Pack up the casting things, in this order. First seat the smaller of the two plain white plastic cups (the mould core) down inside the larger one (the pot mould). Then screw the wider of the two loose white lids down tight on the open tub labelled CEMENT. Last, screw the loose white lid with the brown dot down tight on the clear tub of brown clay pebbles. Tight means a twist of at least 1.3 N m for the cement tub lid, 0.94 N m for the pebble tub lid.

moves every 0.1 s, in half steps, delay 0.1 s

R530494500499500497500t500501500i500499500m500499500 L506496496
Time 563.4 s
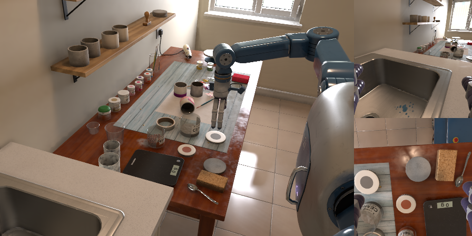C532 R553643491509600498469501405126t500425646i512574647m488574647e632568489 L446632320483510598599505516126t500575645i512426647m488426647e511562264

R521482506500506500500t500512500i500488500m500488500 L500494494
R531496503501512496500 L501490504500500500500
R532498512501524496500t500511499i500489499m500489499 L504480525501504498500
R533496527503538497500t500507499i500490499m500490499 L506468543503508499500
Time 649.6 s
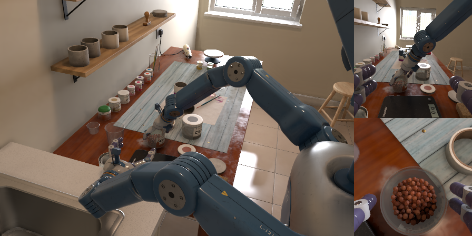C532 R489688523468585542580500561098t500442645i512556647m488556647e565585466 L478646440531500595595500469098t500558646i512443646m488443647e519594351

Ri500488500m500488500
R513498494502500501500i500488500m500488500
Rt500502500i500495500m500495500
Rt500493500i500500499m500500499
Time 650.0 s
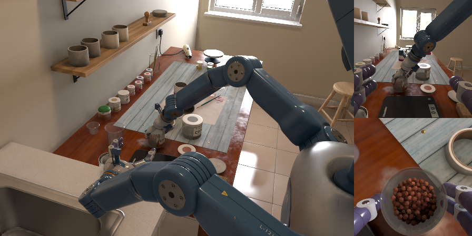C532 R489688523468585542580500560072t500455645i512544647m488544647e566585466 L478646440531500595595500469098t500558646i512443646m488443647e518594351

Rt500504500i500496499m500496499
Rt500515499i500488499m500488499
Rt500526496i500478497m500478497
Rt500524497
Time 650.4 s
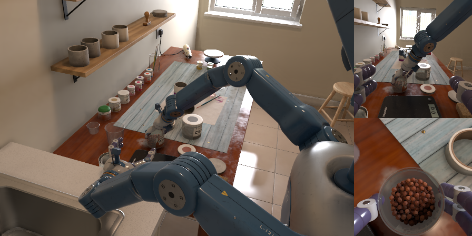C532 R489688523468585542580500560070t500454645i512541646m488541646e566584466 L478646440531500595595500469098t500558646i512443646m488443647e518594351

Rt500525496i500478497m500477497
hold
hold
R513490494t500526496i500479496
R513480494
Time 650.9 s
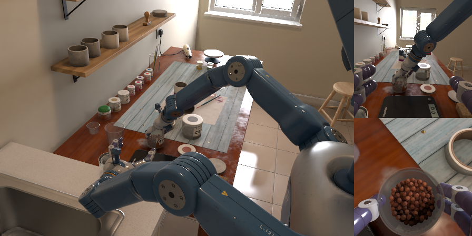C532 R490688523468585542580500560068t500454645i512539647m488540647e566584466 L478646440531500595595500469098t500558646i512443646m488443647e518594351

R513462494500498500500
R512444490500494500500
R510424484502490501500
R510416478502486501500
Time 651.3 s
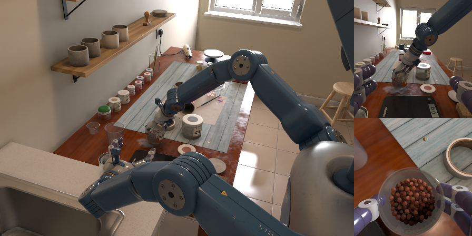C532 R489679522466585541578500563068t500454645i512539647m488540647e569580466 L477646440531500595595500469098t500558646i512443646m488443647e518594351

R509416469500480500500
R509420458500474500500
R509436446501470498500
R507448434501468498500
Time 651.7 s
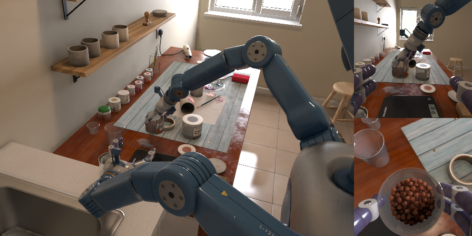C532 R489663515460584536567500575068t500454645i512539647m488540647e578570465 L478646440531500595595500469098t500558646i512443646m488443647e518594351

R508458426500464500500
R508464424500464500500
R509468422498464499500
R509466422498462499500
